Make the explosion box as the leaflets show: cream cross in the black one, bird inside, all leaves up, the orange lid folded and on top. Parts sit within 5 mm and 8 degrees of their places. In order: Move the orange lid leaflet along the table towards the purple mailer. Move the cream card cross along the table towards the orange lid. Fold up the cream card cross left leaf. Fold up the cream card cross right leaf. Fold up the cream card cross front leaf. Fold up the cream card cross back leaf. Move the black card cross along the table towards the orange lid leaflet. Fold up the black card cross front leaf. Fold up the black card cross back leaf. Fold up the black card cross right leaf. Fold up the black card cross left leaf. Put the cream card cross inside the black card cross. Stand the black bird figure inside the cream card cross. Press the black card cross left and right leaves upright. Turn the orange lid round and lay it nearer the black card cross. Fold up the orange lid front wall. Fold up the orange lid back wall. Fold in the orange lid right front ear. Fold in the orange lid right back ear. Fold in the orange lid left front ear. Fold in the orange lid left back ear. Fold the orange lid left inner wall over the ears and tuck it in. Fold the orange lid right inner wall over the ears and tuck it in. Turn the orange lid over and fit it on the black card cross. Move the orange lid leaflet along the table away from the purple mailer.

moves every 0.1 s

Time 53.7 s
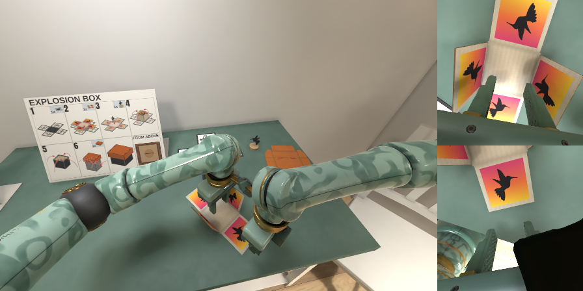C541 R521618287500600500571500570040e592551293 L496620314500600500430500429041e430581290

R502522505498500498500 L486513516500499500500
R502527504498499498500 L488522513
R501527502 L495528505
R500521500 L499523500
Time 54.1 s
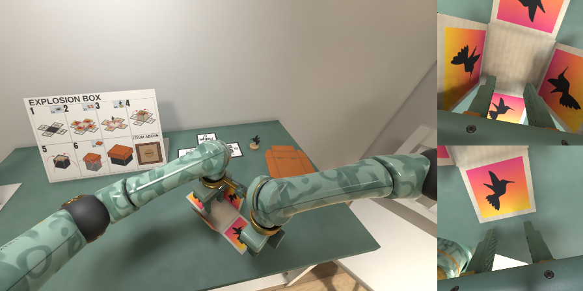C541 R522629288502600497570501571040e591558292 L492629319500600500430499428041e429586287

R500513499501501500500 L500514499
R500508499501505498500 L500508499
R500506498501508497500 L500508499
R499504502501506497500 L500509499
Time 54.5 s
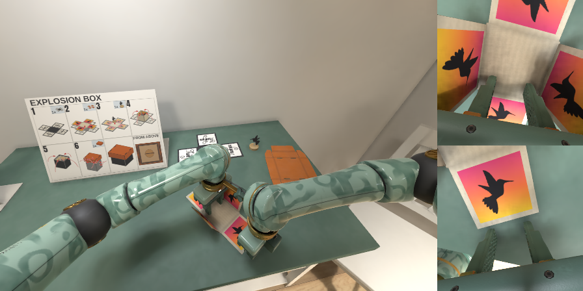C541 R522633288505600498575498566039e590561293 L492632320500600501430500428040e429589286

R496503505
R494503507 L501509498
R493503509
L502509497
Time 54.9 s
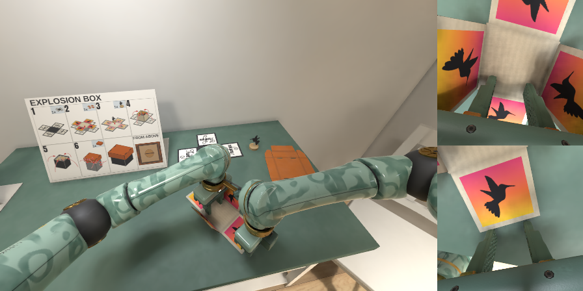C541 R521633289506600496575498566039e587560294 L492632320499600501430500428040e429588286

R497503506
hold
hold
R497501505496502506500
R497499505491502510500
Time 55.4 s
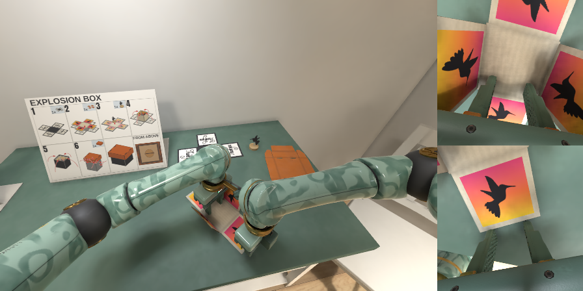C541 R521633289504600493575502566039e589561294 L492632320499600501430500428040e429588286

R497498506493500509500
R497499507497498506500
R498500507500492504500
R498501507503488504500
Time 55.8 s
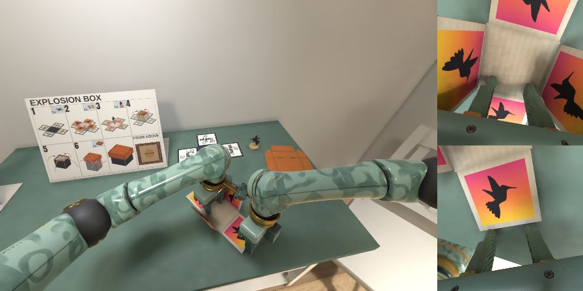C541 R521632290496599485571514569040e593562291 L492632320499600501430500428040e429588286

R498500506509491506500
R498498506516496509500
R497494506518499510500
R495490506517500509500e517508486
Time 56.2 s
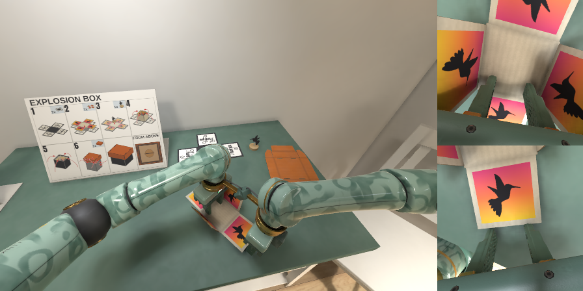C541 R521631290487599501564507576039e599564287 L491632320499600501431500428040e429588286

R494486507513500505500
R492483509508500500500
R490482510504500499500
R489483512502500500500
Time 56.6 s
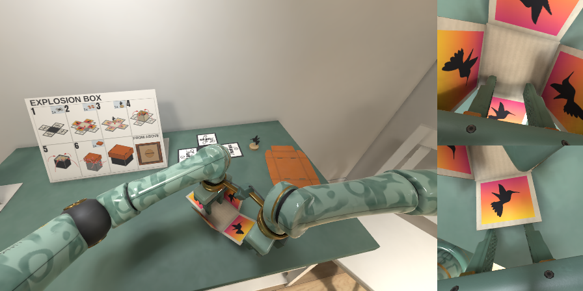C541 R519625292485598514565499576040e598562288 L492632320499600501431501428040e429588286

R487484513500502501500
R486484514500504501500
R485491515500504501500
R485499516501504502500
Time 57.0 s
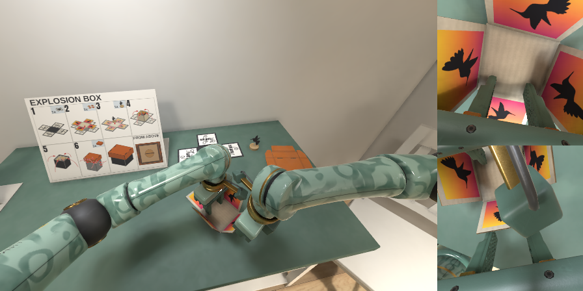C541 R513619298485598515569499573040e593558292 L492632320499600501431501428040e429588286

R483505517502503504500
R482509518505501506500
R483511518508500508500
R485512516511500511500 L501508497498501499500
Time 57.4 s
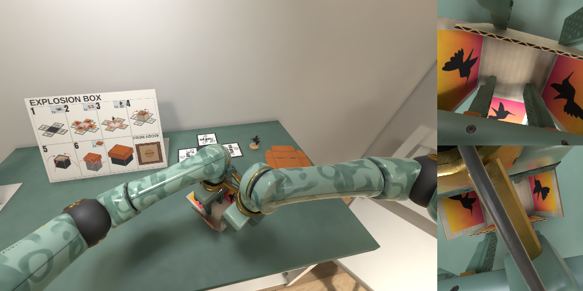C541 R506623305479595521571500571040e590564292 L492632320499600501430500428040e429588286

R487511514512500512500 L501507497493501494500
R490510511511500511500 L500506498488500489500e495509492
R492510509504500504500 L500505498485500486500
R494510507497500497500 L499504499486500487500
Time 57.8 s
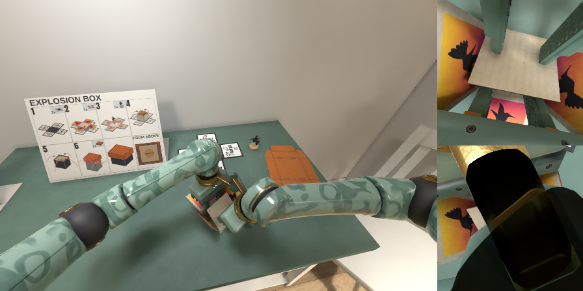C541 R501627310467589533571500571040e591572289 L491631320513598488430500429041e427590284

R496507505494500494500 L494498504494499494500
R498505502494500494500 L487492511503499503500
R499506501492500492500 L481493518509500509500
R499507500490500490500 L476498523511500512500
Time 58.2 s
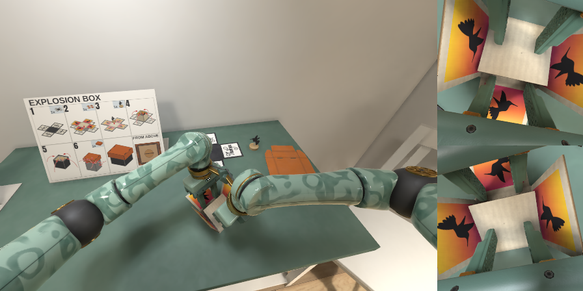C541 R500630311476594524571500571040e584569292 L487629324512599488430500429041e424588285

R499507500490500490500 L477504522510500511500
R499506500492500491500 L480506519508500509500
R499503500495500495500 L488508511505500505500
L496509504
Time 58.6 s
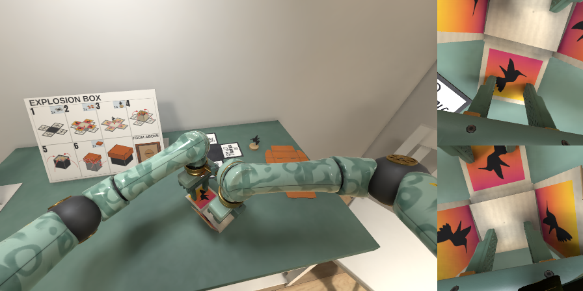C541 R499632311487598512570500571040e577566296 L479631331500600500430500428041e424587286

L500506500
R500502500500500500500
hold
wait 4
R500500500
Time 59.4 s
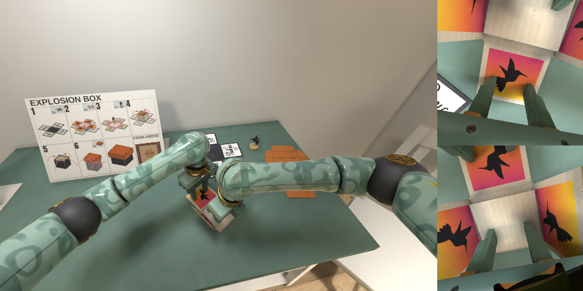C541 R499632311488598512571500571039e577566296 L479632332500600500430500429040e424587286

R499487501497500497500
R498472502494500495500
R497461503493500493500
R497457503493500492500
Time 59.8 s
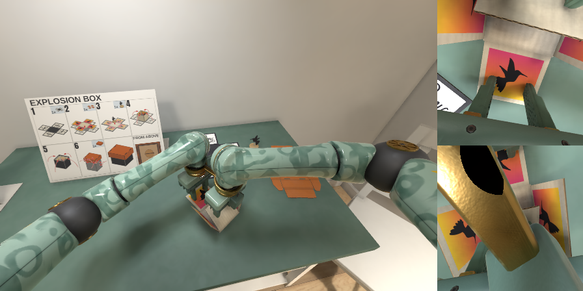C541 R499622312494600505571500571040e573558299 L479632332500600500430500429040e424587286

R497462503494500494500
R497470503
R499484501498500499500
R502498499
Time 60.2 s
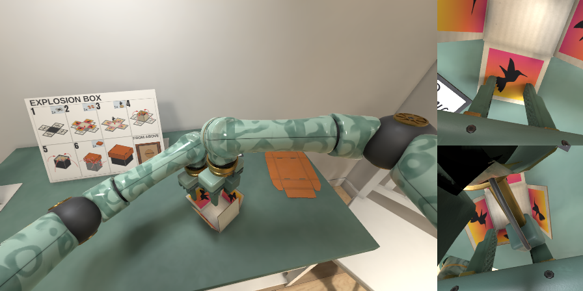C541 R498610313499600500571501571040e569548301 L479632332500600500430500429040e424587286

R504517497
R507529495
R513526488
R517516483
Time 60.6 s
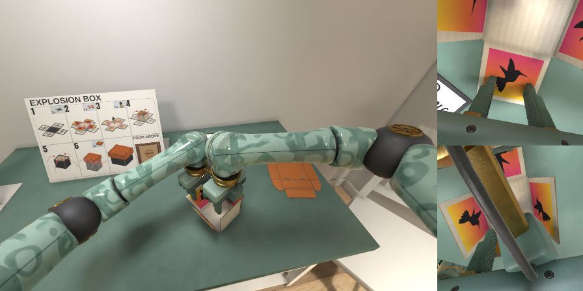C541 R500617310500600499571501571040e572553300 L479632332500600500430500429040e424587286

R509512491 L500503500
R498515502 L499500501
R494525506 L496495504
R496532505 L491492509500500501500
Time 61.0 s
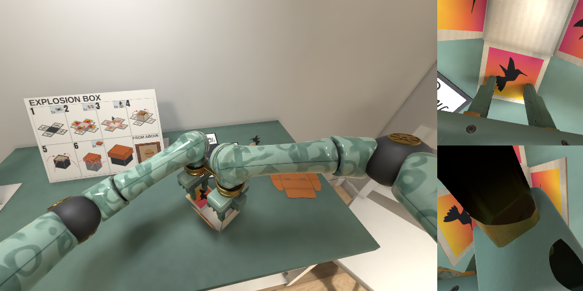C541 R502626308500600499571501571040e573558299 L478631332500600500430500428041e423586286

R498527502501500500500 L484492516502500502500
R499516500 L479497520503500502500
R500509500 L485503514
R500507499 L494507505e502506497
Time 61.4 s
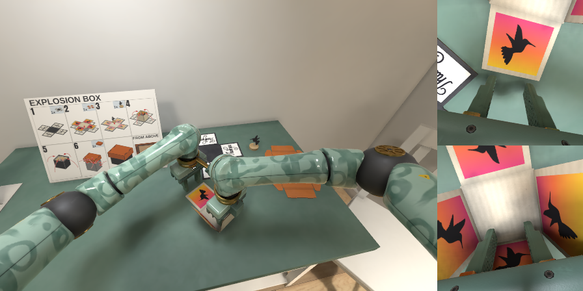C541 R502633309500600500571500571040e572563298 L471630339498600503430500429041e422584287

R500508499 L499508501502496500500
R500509499 L499508500503492500500
L500505498503494500500
L504503496
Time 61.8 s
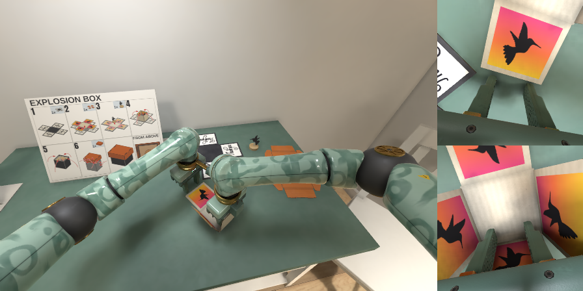C541 R502633309500600500571500571040e572563299 L471632340497600506435503424040e421587286

R499509500 L506503494
R499509501 L507503493
L506503494
hold
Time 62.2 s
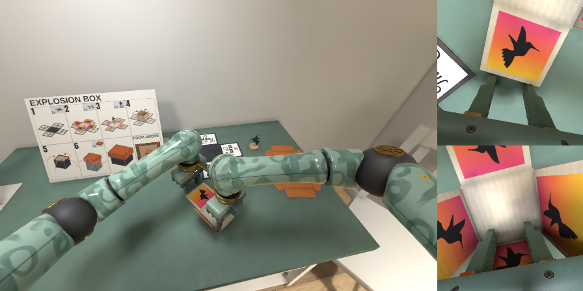C541 R502633309500600500570500571040e571563298 L471632339496600507435503424040e421587286

hold
L505501496493499503500
L504498496489498508500
L505497497490500507500
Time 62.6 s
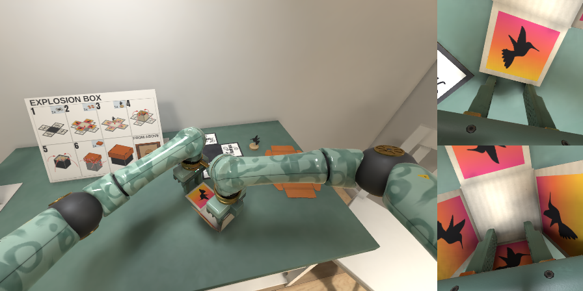C541 R502633309500600500570500571040e571563298 L471631338489599500436493424040e426584288

L506499497493503503500
L506500498496509500500
L506500498496512497500
L505499499494509491500
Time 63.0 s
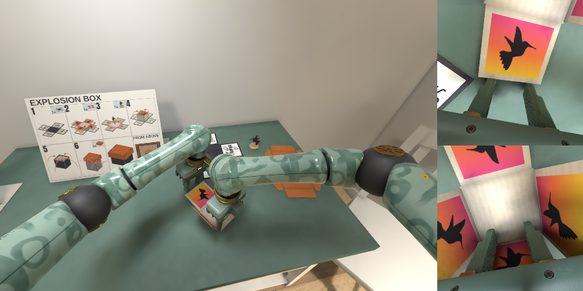C541 R502633309500600500570500571040e571563299 L472631339485599496429486431041e429582290

L505498498491504484500
L506495497490501481500
L506492496491500482500
L507488494496500487500
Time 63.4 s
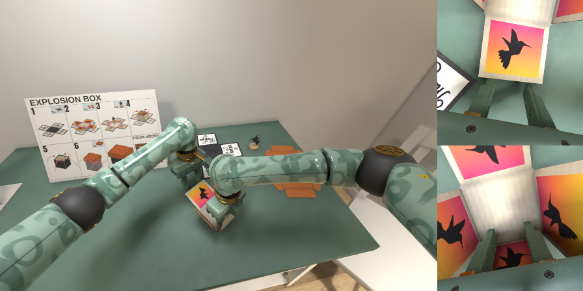C541 R502633309500600500570500571040e571563299 L472628338507599485425495434041e425582289

L508485493500500492500
L510484491501500496500
L512484490
L513484488499499500500
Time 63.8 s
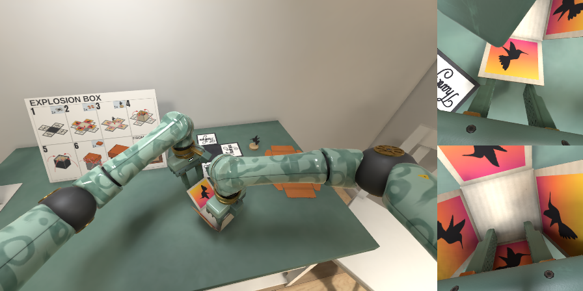C541 R501633309500600500570500571040e571563299 L476622335514598486425501434041e421582289

L514486486499497500500
L514493486498495499500
R499509501 L515500485497495499500
L517506484496497497500
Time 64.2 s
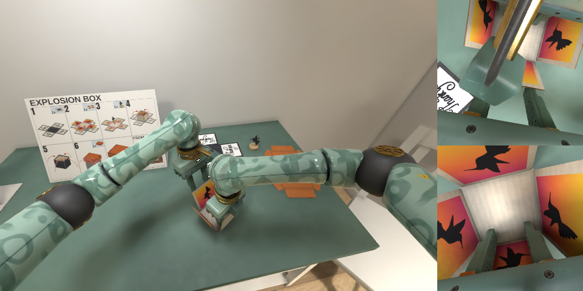C541 R501633309500600500570500571040e571563299 L481618330515598486429501430041e421581290

L518509482494499495500
L517511483492500492500
R499509501501501501500 L515512486490500490500e507516491
R500508500506501506500e513513493 L512512488488500488500e507517490
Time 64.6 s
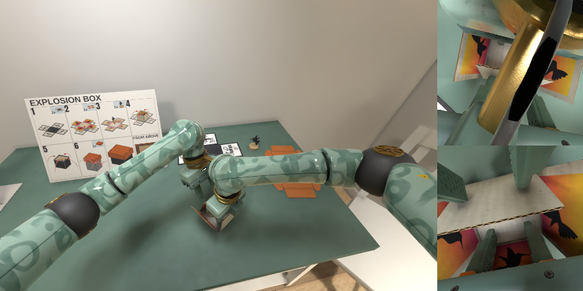C541 R501633309500600500570500571040e571563299 L489622322525594475430500428041e423586287

R501506500511500511500e526518488 L511512489489500489500
R501506499514500514500e531519485 L509511492496500496500
R502503498513500513500e529516484 L507510494504500504500
R507489494508500508500 L504507496506500507500
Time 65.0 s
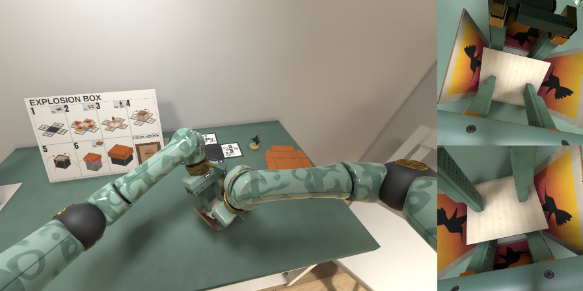C541 R501632309482597518571500571040e583568293 L493627318531590469430500429041e426590284

R511471490502500502500 L501504498506500506500
R508454491495500495500 L500504499508500508500
R506448493489501490500 L500506499511500510500
R508451491486500487500 L501508499511500510500
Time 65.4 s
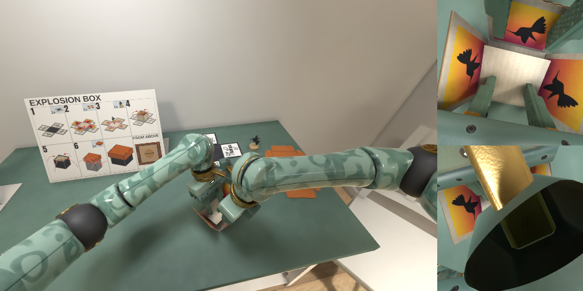C541 R505616305486598514571500571040e585557296 L493629317520596480430500428041e427590284

R513459485486500487500 L501507498508500509500
R520476478491500490500 L501504499505500506500
R524491476495500494500
R517499483 L500502499
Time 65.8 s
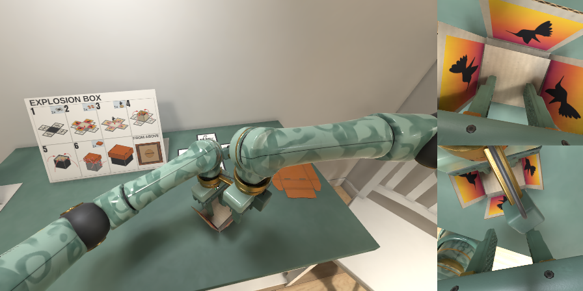C541 R513606298499600501571500571040e585543297 L494631317512599489430500428041e428590284

hold
hold
hold
R501499499
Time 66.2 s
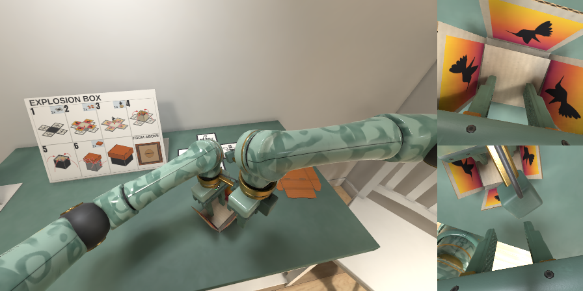C541 R514606296500600500571500571040e586543297 L494631317512599489430500428041e428590284

hold
hold
R500500500 L499501499499500499500
L498498498498501498500
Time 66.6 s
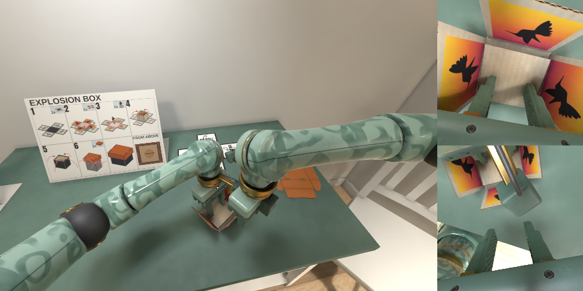C541 R514605296500600500571500571040e586543297 L494631317512599489430500428041e428590284

L496493497497501498500
L494489501499501500500
L493487505502501502500
L491485509504500504500
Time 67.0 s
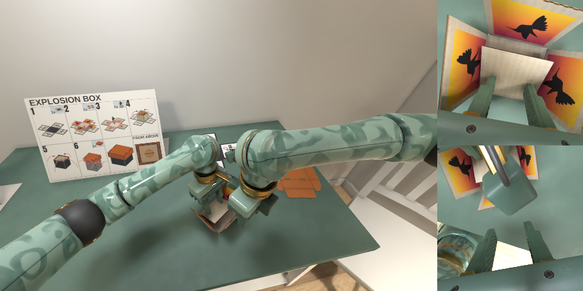C541 R514605296500600500571500571040e586543296 L492627317513598487429500429041e426587286

L488484511506500506500
L483482517508500508500
L481481519508500509500
L482479518506500506500
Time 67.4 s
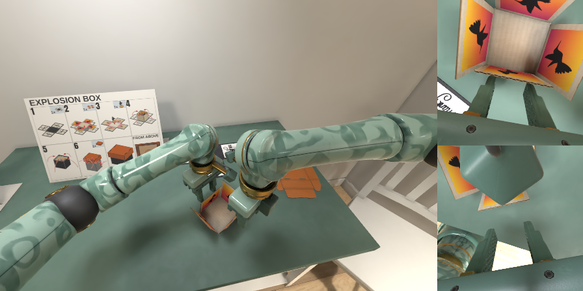C541 R514605296500600500571500571040e586543296 L485619324502600498429500429041e423580290

L484478516
L486471514e493481508
L486465514e494476510
L492476508
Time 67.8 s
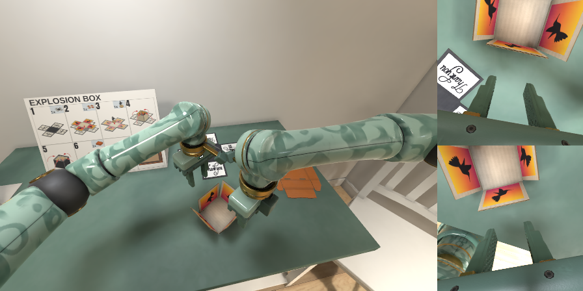C541 R514605296500600500571500571040e586543296 L479607330500600500429500429041e420572293

L497490503
hold
hold
hold
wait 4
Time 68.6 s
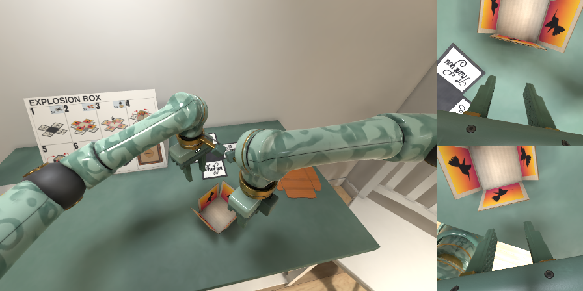C541 R514605296500600500571500571040e586543296 L478605331500600500429500429041e419570294

R509498500500499500500 L500500502500491501540
R519496501500497500500 L499499506500481501540
R528494501500496500500 L498498511500472500540
R533494501500495500500 L496498513500466500540
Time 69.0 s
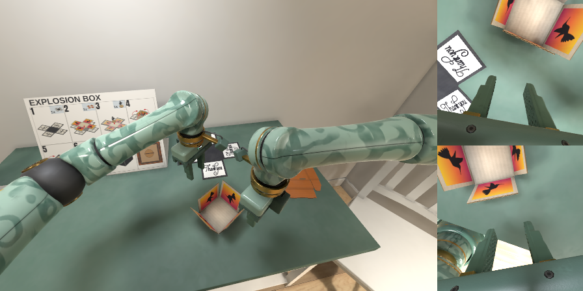C541 R521604297500600500568500573040e593542293 L478605334499600500448500414041e419567295

R535493502500495500500 L496498514500463500540e501492503
R536493502500495500500 L496498513501462500540e502493503
R537493502500494500500 L497498514501463500529
R537493501500494499500 L496498514501463500500
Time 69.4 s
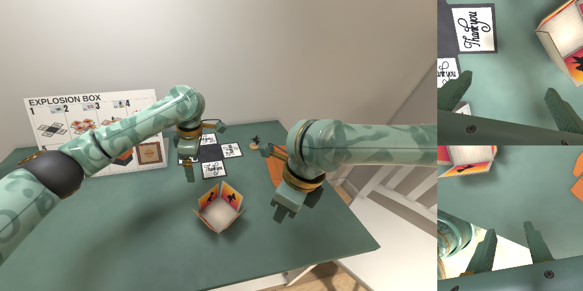C541 R536601298499600500562501578040e608542283 L476604340500600500500500400110e420563296

R537493501500495499500 L496499514500462500500
R537493502500495499500 L496498514500462500500
R536493502500495499500 L496498513500463501500
R536493502500495500500 L496498513501463501500
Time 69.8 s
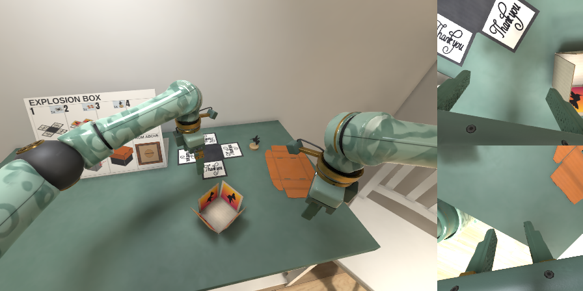C541 R552598299500600500556500583040e619541271 L474604346500600500553500415110e422558298

R537493502500495500500 L496498514501463500500
R537493501500495499500 L496498514501463500500
R536492502500495499500 L496498514501463500500
R536492502500494499500 L496498514500463500500
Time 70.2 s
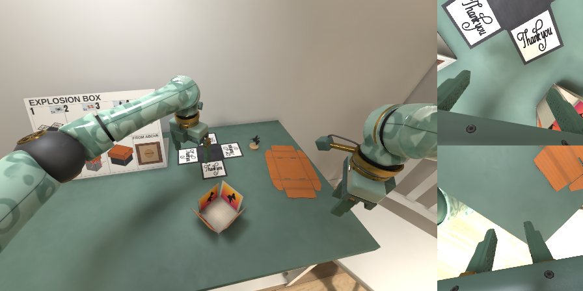C541 R567595300499600500549500587040e627541258 L473603352499600500589501455110e424555299

R536493502500494499500 L497498514500463500500
R536493501500495499500 L497498513501464500500
R531494501500496500500 L497498511501469500500
R523495501500497500500 L497498509501476500500
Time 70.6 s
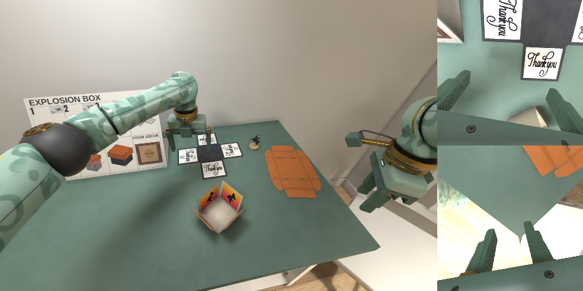C541 R581592300499600500542500591040e631541248 L471603357500600500600500505110e428551300

R513497500 L498499505500486500500
hold
hold
hold
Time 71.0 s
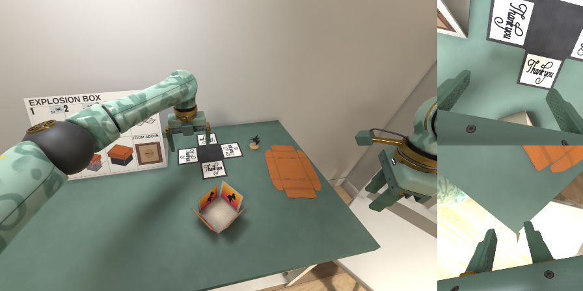C541 R585592301499600500541500591040e632541246 L471602359500600500599500517110e429551300

R500500500
B500499500
B501491500
B504478500
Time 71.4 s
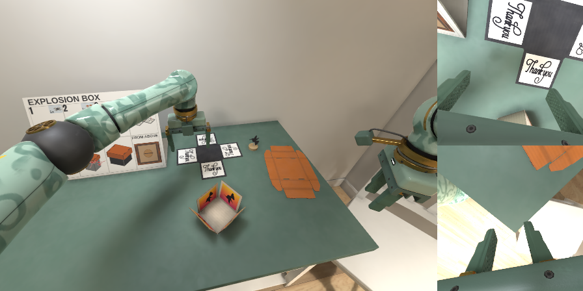C541 R585592301500600500541500591040e632542246 L471602359500600500599500517110e429551300

B506465501
B507459501
B506461501
B505469501
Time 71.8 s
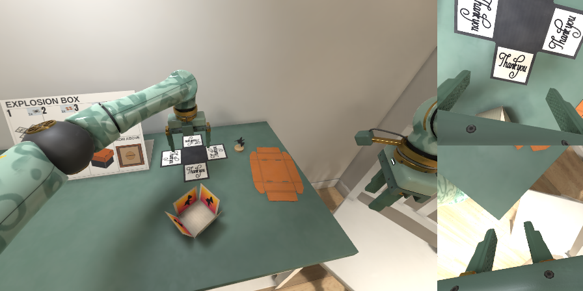C541 R585592301499600500541500591040e630541245 L471602359500600500599501517110e427551299

B503484500
hold
hold
hold
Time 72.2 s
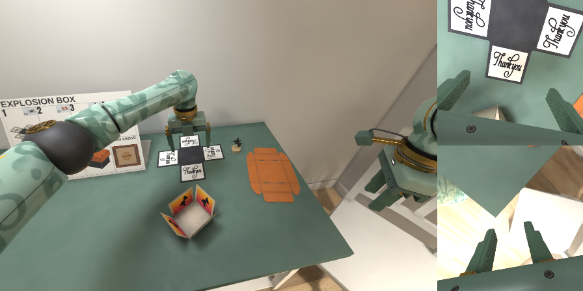C541 R585592301500600500541500591040e632542246 L471602359500600500599500517110e430551300

hold
hold
hold
L498513500
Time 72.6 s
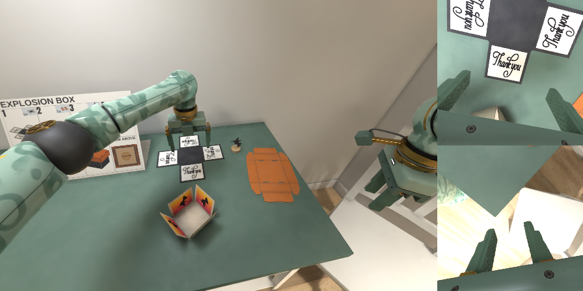C541 R585592301500600500541500591040e632542246 L471603359500600500599500517110e429551300

L497528500500499500500
L495543500
L494549501501498500500
L496551500
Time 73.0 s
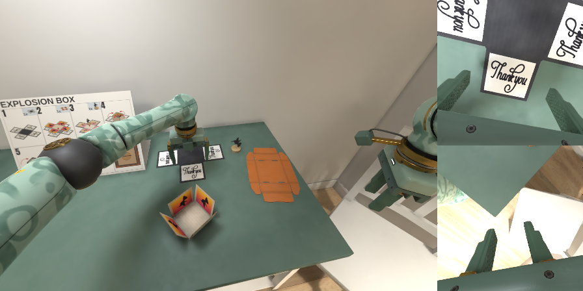C541 R585592301500600500541500591040e632541246 L469621359500600500598500519110e430559299

L498546500
L499531500
L500517500
hold
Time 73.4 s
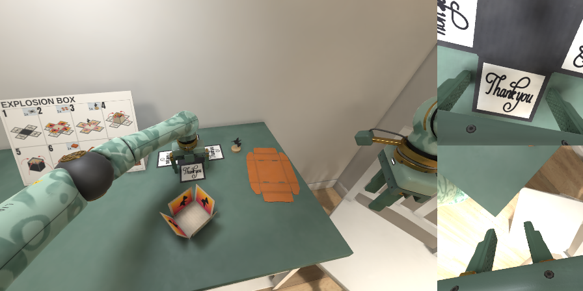C541 R585592301500600500541500591040e632542246 L469632360500600501598500519110e433566298

hold
hold
L499502499
L499500499
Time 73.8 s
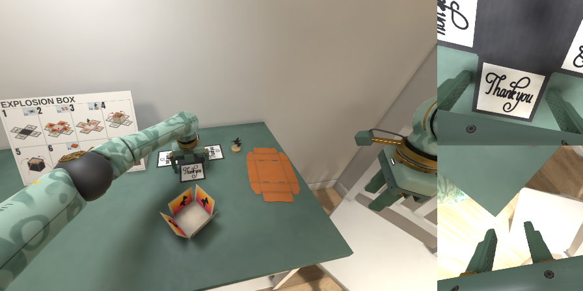C541 R585592301500600500541500591040e632542246 L469632359500600500598500519110e433566297

hold
hold
L500499500500500500478
hold
hold
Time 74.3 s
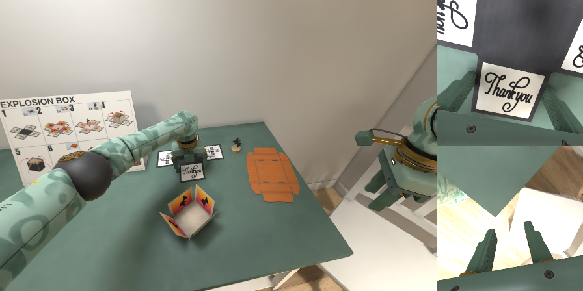C541 R585592301500600500541500591040e632541246 L469632359500600500598500519096e433566297

hold
L500498499
L500491499
L499481500
